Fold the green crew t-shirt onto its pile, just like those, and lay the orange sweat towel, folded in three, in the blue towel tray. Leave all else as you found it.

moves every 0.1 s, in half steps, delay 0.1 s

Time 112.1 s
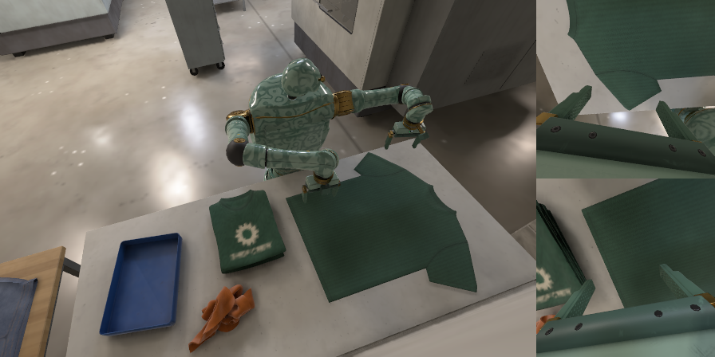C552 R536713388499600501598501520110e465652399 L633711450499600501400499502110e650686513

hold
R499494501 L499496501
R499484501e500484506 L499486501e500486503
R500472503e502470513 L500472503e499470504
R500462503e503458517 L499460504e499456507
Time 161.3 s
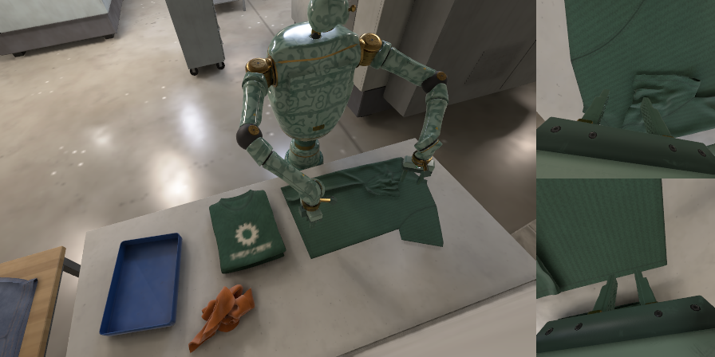C552 R527740374503600492529491405030e473649414 L643738423502600493406504534057e664658490

L506516590504466504503
L506516593504464504500e527486561
L506516593506464503500
L505514589506468503500
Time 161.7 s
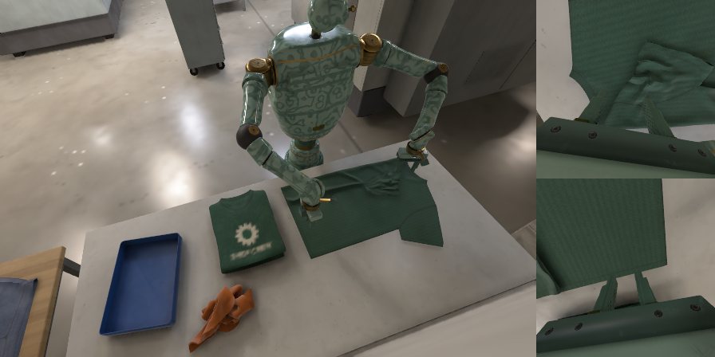C552 R527740374502600492529491405030e473649414 L645742443501600497400502509060e670656503

L506514582503470503504
L505512572503474503500
L502510558504480501500
L502506533503488500500
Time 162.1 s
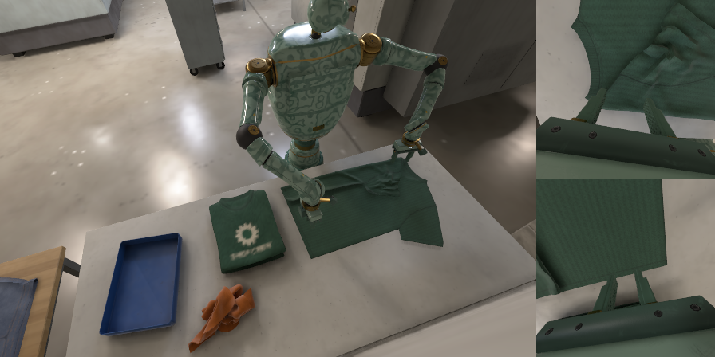C552 R527740374503600492529491405030e473649414 L646744459500600499401500488064e673654515

hold
hold
hold
L496514501500498500500
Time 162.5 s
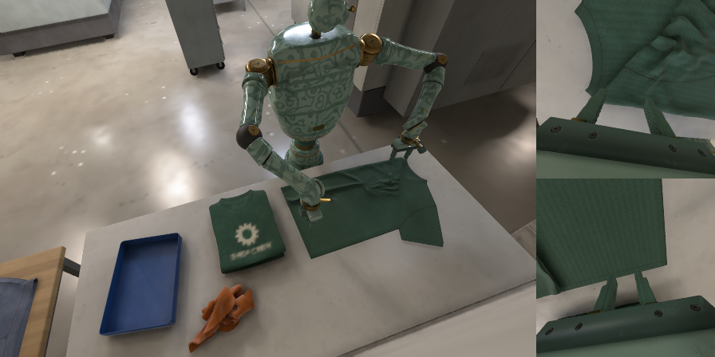C552 R527740374502600492529491405030e473649414 L646745462500600500401500485064e673653518

L493528504500496500500
L490540507500494500500
L487542507499492501500
L489540506500492500500
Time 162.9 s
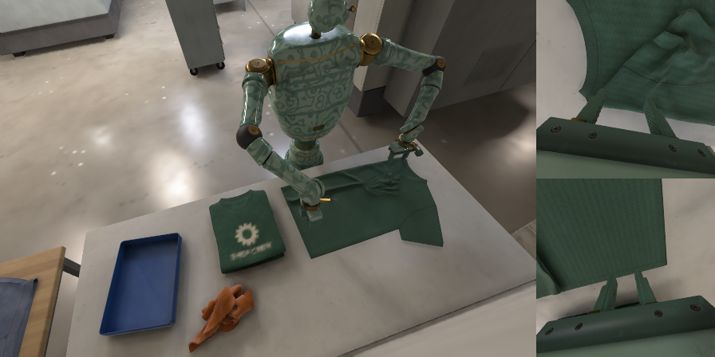C552 R527740374502600492529491405030e473649414 L644752463500600500402500481064e673656516

L492534506500494500500
L496524504
L497514503
L499508501
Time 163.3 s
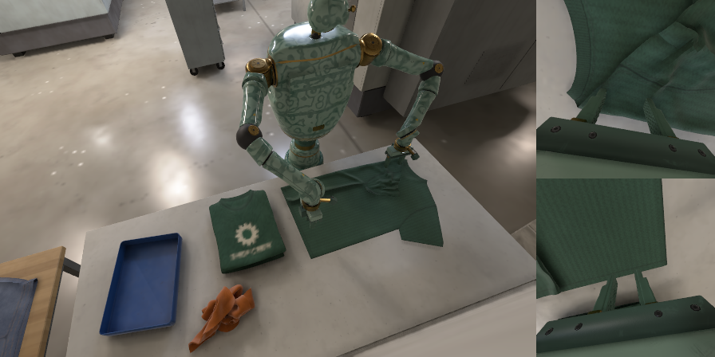C552 R527740374502600492529491405030e473649414 L643758463500600500403500478064e671660515

L499508504
L497504509500498500500
L497500514500496500500
L497500517500494500500
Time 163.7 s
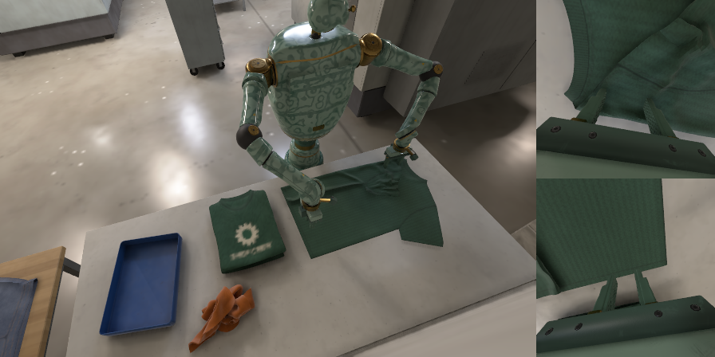C552 R527740374502600492529491405030e473649414 L642760464500600500403500477064e671661515

L496500518500494500500
L494500517500494500500
L497500517500494500500
L497500517500494500500
